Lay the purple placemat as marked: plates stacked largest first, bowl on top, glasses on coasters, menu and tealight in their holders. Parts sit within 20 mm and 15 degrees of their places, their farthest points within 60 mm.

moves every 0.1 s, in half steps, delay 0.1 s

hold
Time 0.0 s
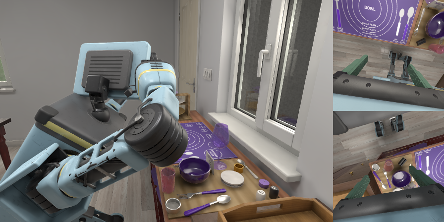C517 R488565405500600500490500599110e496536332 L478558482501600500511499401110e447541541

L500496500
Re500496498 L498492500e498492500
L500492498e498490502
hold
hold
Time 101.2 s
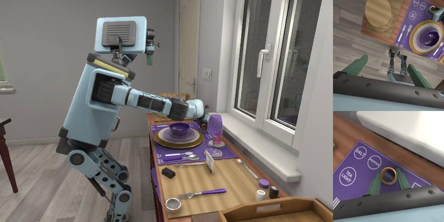C517 R568625560534582547581501441040e513564468 L468515604500600499528499404110e422498653

hold
hold
R500500500500500500515
hold
hold
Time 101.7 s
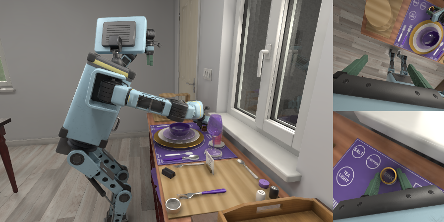C517 R568626560534581547581501441055e513565468 L468515604500600499528499404110e422498654

hold
R500490500
R500474500
R498448498
R497424495
R490416479
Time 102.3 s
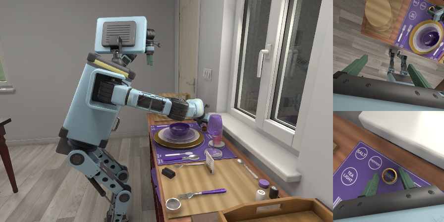C517 R568617560534581547581501441055e514560465 L468515604500600499528499404110e422498654

R477422456497502503500
R468438433495502505503
R459454419495502505500e494466415
R454470410495502505500e487472409
R451478407495502505500e480476407
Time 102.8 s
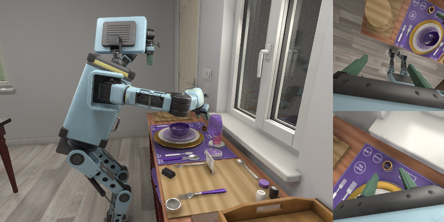C517 R560600544533584544580501440058e514550445 L468515604500600499528499404110e422498654

R451484407494502507500e473484410
R451484405494502507500e467484411
R451488405492502507503
R450490403492502507500
R450494403495502505504
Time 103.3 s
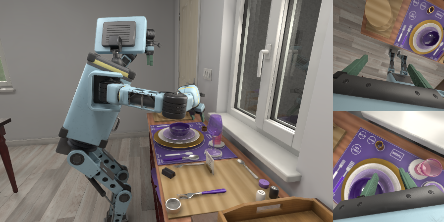C517 R547595518530587539578501438061e505546421 L468515604500600499528499404110e422498654

R452500403495502505500
R451502405494502507500
R450504405492502507500
R451506405492502507503
R451510405495502505500
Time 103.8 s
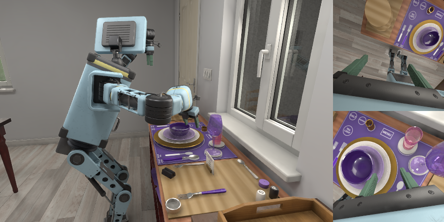C517 R534595492526591533577501436066e487544400 L468515604500600499528499404110e422498654

R451514405495502505500
R451516405492502507500
R453518408493502505500
R453522408495502505500
R451526405495502505504
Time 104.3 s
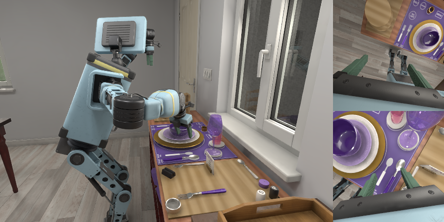C517 R521599466523593528576501435066e462540386 L468515604500600499528499404110e422498654

R453528408495502505500e406484473
R454530410493504505500
R454532410493504505500
R456536414495502505500
R460542421495502505500
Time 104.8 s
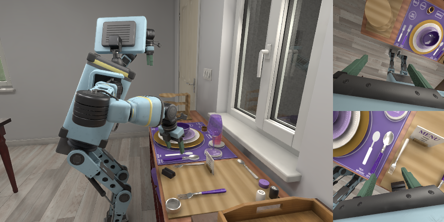C517 R509608440520595522574500433070e438534381 L468515604500600499528499404110e422498654

R468542440495502503503
R482536463e478496499
R492524482e494504501
R499510494
hold
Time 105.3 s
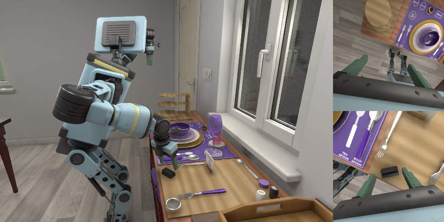C517 R503617429518596520573500432073e432533381 L468515604500600499528499404110e422498654

hold
hold
hold
R500510500
R500522500
R500532500
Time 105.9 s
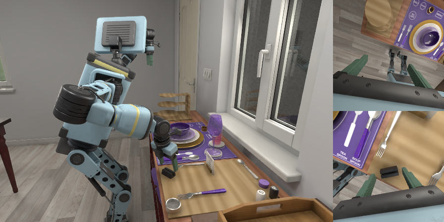C517 R503619429518596520573500432073e433533381 L468515604500600499528499404110e422498654

R500536500
R500530500
R500522500500500502500
R500512500
hold
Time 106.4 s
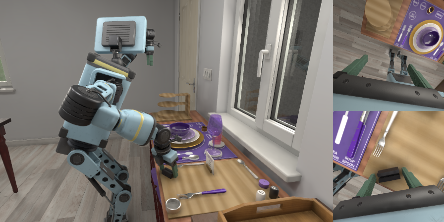C517 R503626429518596520573500432073e438534381 L468515604500600499528499404110e422498654

hold
R500500500500500500473
hold
hold
hold
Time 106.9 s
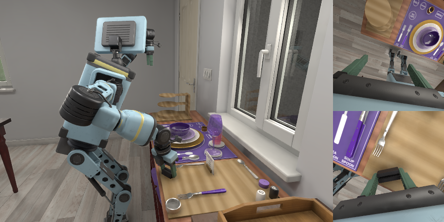C517 R503626429518597519573500432056e438534381 L468515604500600499528499404110e422498654

hold
hold
R500482500
R502460502
R508436510500502500500e476498499
R517422524500504500500e488504499
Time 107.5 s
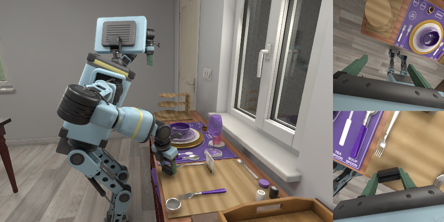C517 R504618430518596519573500431055e434533381 L468515604500600499528499404110e422498654

R529422543498508500500e520508500
R540432560500510500500e554514504
R548440568500512502500e577518505
R551448573500514502500
R554454578500514500500
